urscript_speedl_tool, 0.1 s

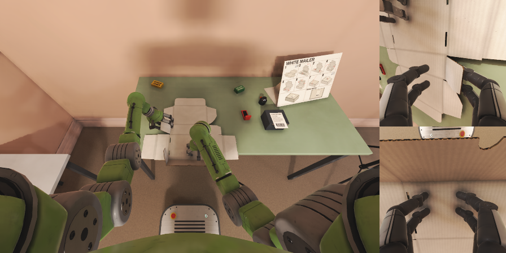R 46 804 345, 0 100 6, -100 0 1, 52, tips 18 -34 147, 18 34 146, -18 34 146, -18 -35 146. L -139 760 497, 47 88 3, -88 47 3, 53, tips 19 35 147, 18 -35 147, -18 -35 147, -18 34 147. Base. Head 0 57. Camera 822, 0 84 54, 100 0 0

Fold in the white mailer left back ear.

speedl(in_tool([-0.006, -0.002, 0.000, -0.02, 0.14, 0.00]), a=5) # right
rq_move(146) # right
set_thumb([0.000, 0.000, 0.000]) # right
set_index([0.000, 0.000, 0.000]) # right
set_middle([0.000, 0.000, 0.000]) # right
set_ring([0.000, 0.000, 0.000]) # right
speedl(in_tool([-0.006, -0.111, 0.032, -0.70, 0.09, -0.12]), a=5) # left
rq_move(149) # left
set_thumb([0.000, 0.000, 0.000]) # left
set_index([0.000, 0.000, 0.000]) # left
set_middle([0.000, 0.000, 0.000]) # left
set_ring([0.000, 0.000, 0.000]) # left
set_base([0.000, 0.000, 0.00])
set_head([0.00, 0.00])
